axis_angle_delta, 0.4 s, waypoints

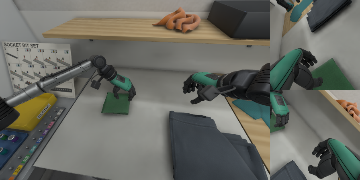R 441 -151 984, 16 5 -99, 93 34 17, 32, tips 15 23 125, 21 70 125, 4 71 125, -13 71 122, -27 72 110. L 493 128 872, 3 10 -99, -8 99 10, 44, tips 15 -17 124, 21 -77 125, 4 -77 126, -13 -77 122, -28 -79 109. Base. Head 8 38. Camera 140 12 1296, 70 11 -71, 14 -99 -2

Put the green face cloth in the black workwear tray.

right position: 0.0 0.0 0.0; gripper: 3.2; thumb: 0.0 0.0 -0.1; index: 0.0 -0.1 0.0; middle: 0.0 0.0 -0.1; ring: 0.0 0.0 0.0; little: 0.0 0.0 0.0
left position: 1.1 -1.5 -4.8; rotation: 1.00 -0.02 0.01 3.9; gripper: 4.5; thumb: 0.0 0.1 0.0; index: 0.0 0.1 0.0; middle: 0.0 0.1 0.0; ring: 0.0 0.0 0.0; little: 0.0 0.0 0.0
